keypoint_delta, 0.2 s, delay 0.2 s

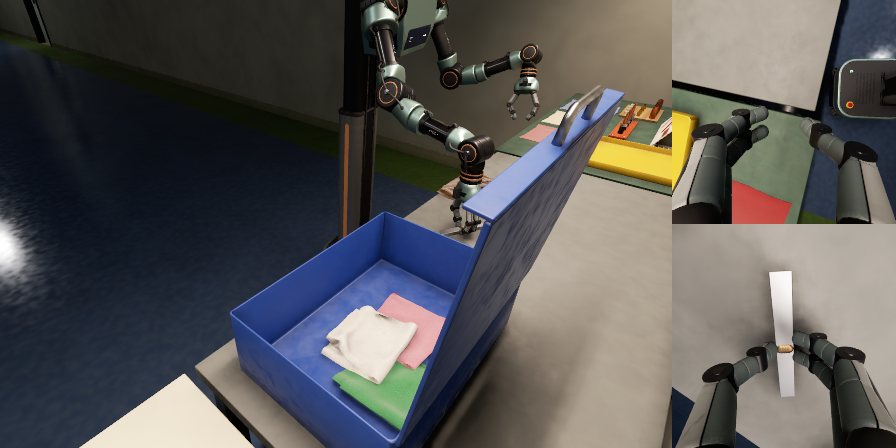R 369 622 969, 0 100 -3, 32 -3 -95, 14, tips 0 -15 145, 12 16 146, -12 16 146. L 750 480 1576, -9 92 -38, -84 14 52, 34, tips 0 26 145, 12 -25 146, -12 -25 147. Base. Camera 1458, 0 54 84, 100 0 0

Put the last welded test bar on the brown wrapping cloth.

R500496500504499486495500513t500524488i500479492m500481492 L500500500496501503504499498t500501500i500500500m500501500
